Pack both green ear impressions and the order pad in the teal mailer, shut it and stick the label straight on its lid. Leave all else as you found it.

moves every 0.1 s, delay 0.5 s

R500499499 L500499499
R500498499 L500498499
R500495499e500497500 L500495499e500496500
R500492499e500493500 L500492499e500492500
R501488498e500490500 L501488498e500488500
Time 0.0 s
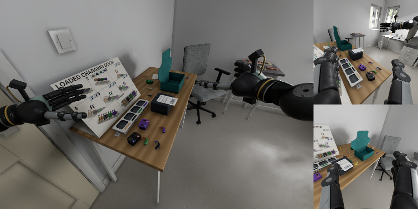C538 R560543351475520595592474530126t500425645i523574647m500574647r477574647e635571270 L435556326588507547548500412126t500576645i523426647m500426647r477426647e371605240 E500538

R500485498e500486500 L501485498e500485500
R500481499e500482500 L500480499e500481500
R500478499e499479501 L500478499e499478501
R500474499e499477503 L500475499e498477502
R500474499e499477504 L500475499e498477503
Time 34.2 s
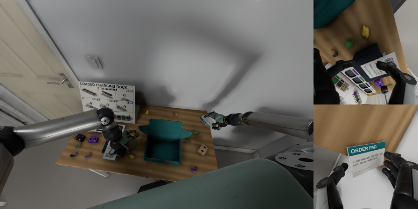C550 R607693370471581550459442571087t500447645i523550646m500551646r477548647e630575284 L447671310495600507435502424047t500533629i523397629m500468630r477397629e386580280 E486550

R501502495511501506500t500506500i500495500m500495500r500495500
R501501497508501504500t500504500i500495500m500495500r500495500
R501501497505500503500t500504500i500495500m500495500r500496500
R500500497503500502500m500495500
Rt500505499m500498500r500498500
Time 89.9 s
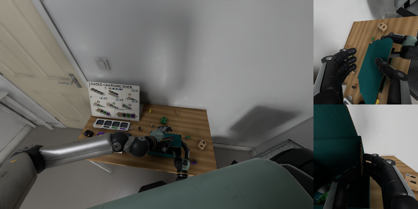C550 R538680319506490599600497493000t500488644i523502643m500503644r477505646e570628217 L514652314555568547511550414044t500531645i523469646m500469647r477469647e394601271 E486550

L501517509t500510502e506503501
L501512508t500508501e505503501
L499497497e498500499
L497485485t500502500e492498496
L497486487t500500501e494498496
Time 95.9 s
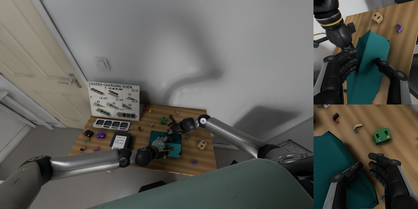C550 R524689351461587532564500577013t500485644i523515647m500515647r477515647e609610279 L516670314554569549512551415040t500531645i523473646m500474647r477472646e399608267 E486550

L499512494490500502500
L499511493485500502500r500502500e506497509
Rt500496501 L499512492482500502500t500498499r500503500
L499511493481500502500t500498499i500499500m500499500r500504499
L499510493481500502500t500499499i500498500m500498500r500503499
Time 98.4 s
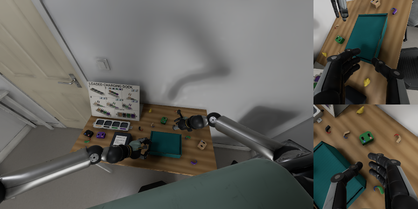C550 R536679353465583543578500562014t500484645i523514647m500515647r477515647e619603272 L479673310558569543515542411025t500522645i523479647m500480647r477479647e372596242 E486550

R513498485503514502500 L470505488514495512500
R512497485503514503500e505497483 L471506489514494512500t500502501m500499500e503506485
R511497486503512503500 L472509489514493512500
R508499491502508501500 L473512488514492512500
R503499496 L473514488514492511500
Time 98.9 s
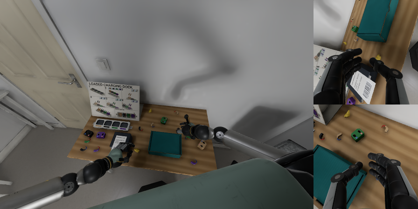C550 R543678346473579555591503541014t500484645i523514647m500515647r477515647e625600260 L456672306546560566512569429017t500518644i523482646m500483646r477482646e366591224 E486550

L475516489514491510500
L477516490513491510500
L487510493508494506500
L496503497503498502500
hold
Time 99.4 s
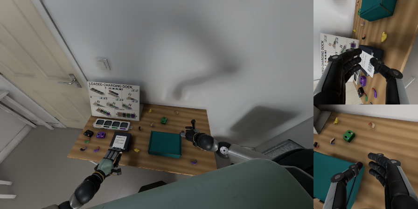C550 R549677340482576563597505522014t500484645i523514647m500515647r477515647e627599254 L440677300525549584502586449021t500520645i523482646m500481646r477482646e369597216 E486550

hold
L502513506t500499500i500501500m500501500r500501500
L504525513t500497499
L504519516t500499500
L503506516e505505512
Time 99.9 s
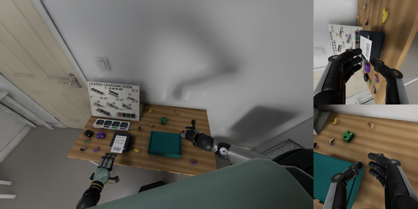C550 R549677340482576563597505522014t500484645i523514647m500515647r477515647e626599254 L432682297512538592496593463021t500520645i523482646m500481646r477482646e374603213 E486550

L502500516
L502499514
L501499508
hold
hold
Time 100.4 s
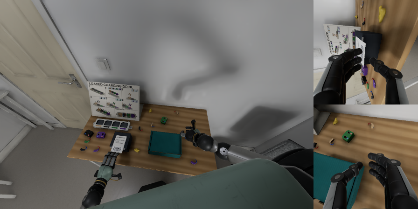C550 R549677340482576563597505522014t500484645i523514647m500515647r477515647e626599254 L433689303511537592496593463019t500519645i523483646m500482646r477483646e379609217 E486550

Lt500498500i500501500m500501500r500501500
Lt500495500i500504500m500504500r500505500
hold
Lt500495500i500504500m500504500r500505500
Lt500495500i500504500m500504500r500505500
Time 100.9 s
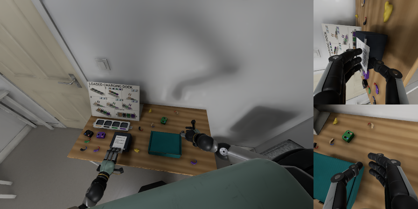C550 R549677340482576563597505522014t500484645i523514647m500515647r477515647e626599254 L434689308511538592496593463019t500519645i523483646m500482646r477483646e379609219 E486550

Lt500495500i500504500m500504500r500505500
Lt500495500i500504500m500504500r500505500
Lt500495500i500505500m500504500r500505500
Lt500495500i500505500m500504500r500505500
Lt500501500i500505500m500505500r500500499
Lt500498499i500501500m500499500r500502499
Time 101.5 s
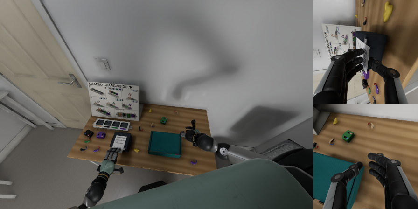C550 R549677340482576563597505522014t500484645i523514647m500515647r477515647e626599254 L434689308511538592496593463007t500512645i523488646m500488646r477489647e379609219 E486550

Lt500495497i500501499m500500499r500503498
Lt500490496i500502498m500502499r500505499
Lt500490496i500504498m500504499
L500499499r500506498
L500494498m500504498
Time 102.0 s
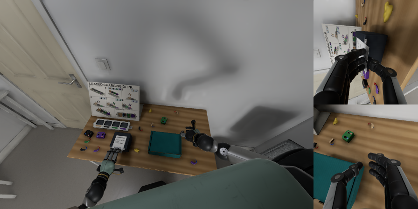C550 R549677340482576563597505522014t500484645i523514647m500515647r477515647e626599254 L434689308511538592496593463000t500510646i523493647m500493647r477492647e379609219 E486550

L500487497
L500477500
L501469506t500494497m500505498r500503499
L501464512t500496498
L502462513e487484505
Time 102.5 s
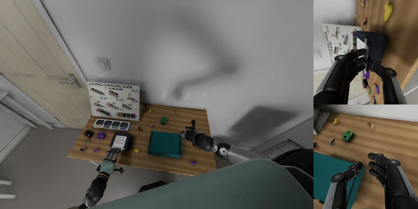C550 R549677340482576563597505522014t500484645i523514647m500515647r477515647e626599254 L434689308511537592496593463000t500508645i523492646m500492647r477493647e379609219 E486550

L501459506m500506497e485481502
L500461498t500496498m500507497r500501499
L499475496
L500491497
hold
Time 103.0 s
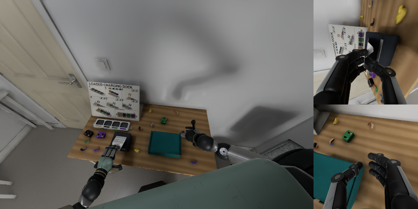C550 R549677340482576563597505522014t500484645i523514647m500515647r477515647e626599254 L434674312511538592496593463000t500505644i523496645m500491646r477498645e372601219 E486550

hold
hold
hold
L522499501
L544500504
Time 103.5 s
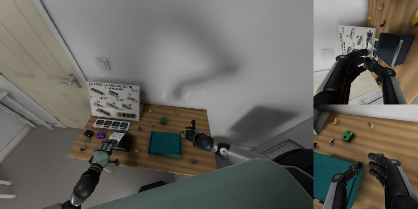C550 R549677340482576563597505522014t500484645i523514647m500515647r477515647e626599254 L434661312511538592496593462000t500505644i523496645m500491646r477499644e369596218 E486550

L554500505499500500500
L554500505e534536516
L554500504499500500500e538535517
L553500505499500500500e542534515
L551500504499500501500e544531512
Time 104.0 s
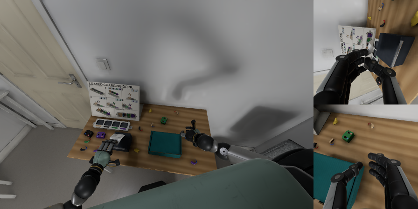C550 R549677340482576563597505522014t500484645i523514647m500515647r477515647e627599254 L441661313512537592496593463000t500505644i523496645m500491646r477499644e374603220 E486550

L552499504499500500500e547528511
L552500504498500500500e549524510
L553500504e551521510
L552500504e551517509
L552500504499500500500t500497499i500501500m500508497e552514509
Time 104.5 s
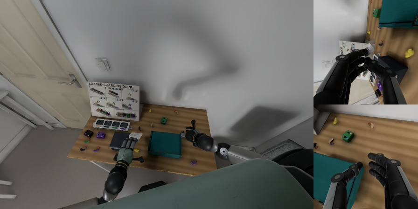C550 R548677340482576563597505522014t500484645i523514647m500515647r477515647e626599254 L469662316511539591496592461000t500505644i523496645m500491646r477499644e394621228 E486550

L551499504e552510508
L547499504499500500500e548506507
L528499502
L509499499
hold
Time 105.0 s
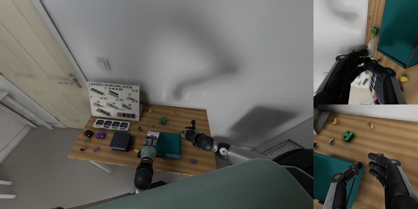C550 R548677340482576563597505522014t500484645i523514647m500515647r477515647e626599254 L497662319511541591495591459000t500505644i523496645m500491646r477499644e422632233 E486550

hold
hold
hold
L499511498
R497500499 L498522496
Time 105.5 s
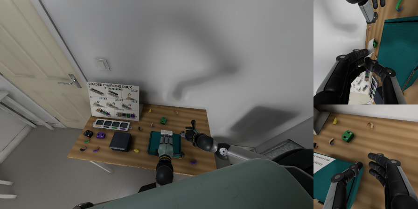C550 R548677340482576563597505522014t500484645i523514647m500515647r477515647e625599254 L513662321511542590495591458000t500505644i523497645m500492646r477499644e435634235 E486550

R482501497496500495500 L497524496
R466501495491501490500 L498520497
R457500496489501487500 L498520493
R457502496489501487500 L497521488e500501495
R458502495490501487500 L498520488e500501497
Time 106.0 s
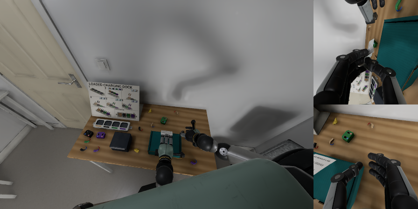C550 R548677340482576563597505522014t500484645i523514647m500515647r477515647e625600254 L513666320511542590495591458000t500505644i523497645m500492646r477499644e435634234 E486550

R457502494489501487500 L499517492m500509496
R458502495489501487500 L500509496
R461503495490501488500
R475508496494500493500
R490514497497500498500 Lt500497499m500507497
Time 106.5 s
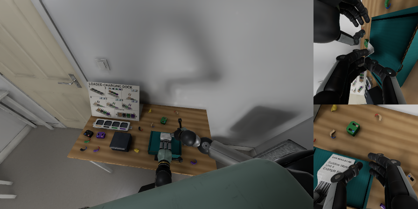C550 R530679338499587550597490520014t500484645i523514647m500515647r477515647e604619262 L513678317511542590495591458000t500505644i523497645m500492646r477499644e435635231 E486550

R500516498 Lt500499500m500502499
R501514499 Lt500501500m500499500
R502512498500500500500 Li500499500r500499500
Rr500497501 Lt500500499i500498500m500499500r500498500
R503511499t500497501 L500499498t500499499m500498500
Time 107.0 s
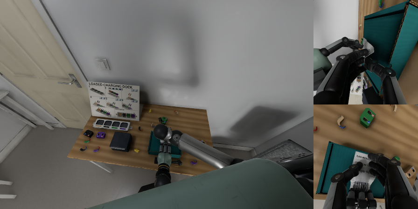C550 R514683335516592536594475522014t500484645i523514647m500515647r477515647e583628271 L513681315511542590495591458000t500506644i523497645m500492646r477499644e437635230 E486550

Rr500495501 L500500497t500501499i500496500m500496500r500496500
Rt500495502r500495500 L500500496t500506499i500492501m500493500r500492501
Rr500494500 L500500495t500511498i500489501m500490500r500488502
Rr500494500 L500500495t500510498i500490501m500493500r500489502
Rt500494503r500493500 L500500495t500507497m500497500r500492501
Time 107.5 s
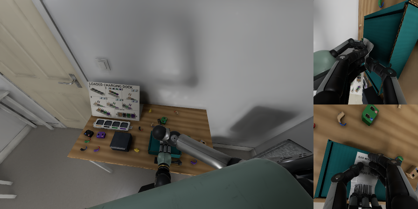C550 R513685336516592535594475522011t500487644i523514647m500515647r477518646e582628272 L513681316511542590495591458001t500509645i523496645m500491646r477498644e436635231 E486550

L500499493t500503498
Rt500493503r500493500 L500500492t500500498m500501500
Rr500492500 L499500490t500497498i500499500
Rt500493503r500492499 L499500489t500495498
Rt500492503 L499500488t500494498
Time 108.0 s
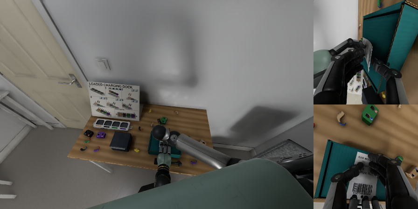C550 R513685336517592535594475522011t500486644i523514647m500515647r477517647e581628272 L513682315511542590495591459024t500522645i523484646m500481646r477485646e436635230 E486550

L500500489t500494498
L501500490t500494498
Rt500492504 Lt500494498
Rt500491504 Lt500498500
Lt500500501
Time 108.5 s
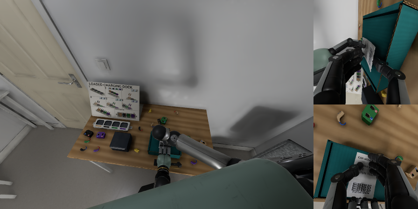C550 R513685336516592535594475522012t500486644i523514647m500515647r477515647e581628272 L512682313511541591495591459025t500525645i523482646m500482646r477483646e436635229 E486550

Rt500490504
Lt500501501
Rt500489504r500493498 L499500501t500500501
L499500502
hold
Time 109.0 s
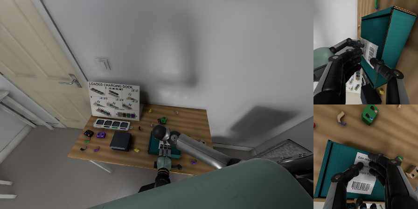C550 R513685337516592535594475522012t500486644i523514647m500515647r477515647e582628273 L512682311511542590495591459019t500519643i523482646m500482646r477483646e435635228 E486550

Rt500488504
L500500501
hold
Rt500487504 L499500498498500500500
L498498490495500501500
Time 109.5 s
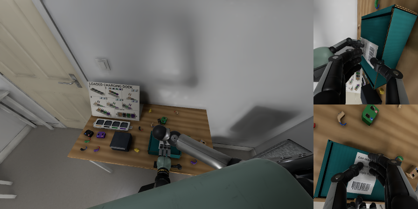C550 R513685336516592535594475522012t500486644i523514647m500515647r477515647e582628272 L512682311511542590495591458020t500520645i523482646m500482646r477483646e435635228 E486550

Rr500494498 L498497484490500501500
Rt500486505 L498496481486500502500
Rr500494498 L497499483483500502500e498500497
L498506487482500502500
Rr500496499 L499514491483500502500
Rr500498499 L500523496487500502500
L500529501492500501500
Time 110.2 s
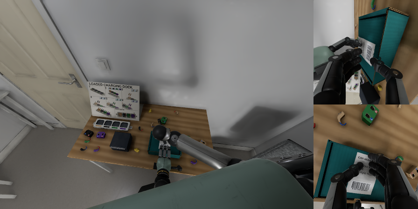C550 R513685336516592535594476522012t500485644i523514647m500515647r477514647e582628272 L511681306511551585494586449020t500520645i523482646m500482646r477482646e434635225 E486550

Rt500485505r500499500 L500532505
R503511496 L500527505
R502510487r500501501 L499515504r500499501
R500509477 Li500498501
R500508474t500485504r500502501 Li500498501r500498501
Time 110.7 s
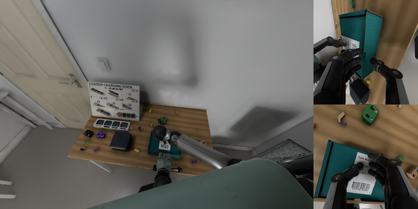C550 R513685336515592535595476522012t500486644i523514647m500515647r477511645e582628272 L511689301508573568491568428020t500520645i523482646m500482646r477482646e435635225 E486550

R500507474r500502500 Li500496502
R499506473t500485504r500502500 Lr500496501
R499504473 Li500495502
R499503474t500487503 Lr500495501
R499503479 Li500495501
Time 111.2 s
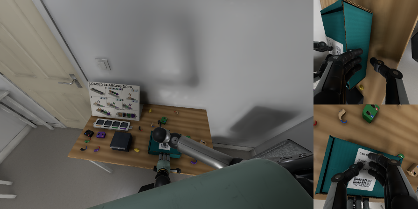C550 R512685331515592536595476521012t500485645i523514647m500515647r477512646e585627273 L511698301509574567491568427020t500520645i523485646m500482646r477484646e435635224 E486550

R500504488t500491502 Li500495501
R500504495t500493502 Li500495501r500495501
Rt500495501
Rt500497501
R504497500500500500500t500494501i500504500m500503500r500504501 L495497498500501500500t500503500i500493500m500497500r500492501e493499503
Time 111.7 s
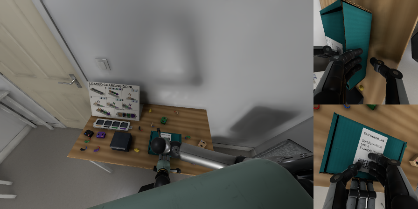C550 R511685318516592536595475522018t500480646i523514647m500515647r477514646e588625274 L511698301509574567491568427020t500520645i523484647m500482646r477484646e435635224 E486550

R513481507502501501500t500490500i500507499m500506500r500508500e513496492 L484491486500503500500t500506500i500489500m500493500r500488501e477497496
R525471514505502504500i500510500m500510500r500510500 L473484476500505500500t500510500i500489499m500490500r500485500e461494488
R537478516507503506500t500494498i500511500m500511500r500511500 L464479476500507500500t500510500m500490500r500492499e449490488
R545488517509503508500t500496498i500510500m500510500r500510500 L459475482500508500500t500508500i500497500r500497499
R549492520509504509500t500498499 L456473487500509500500i500499500r500501500
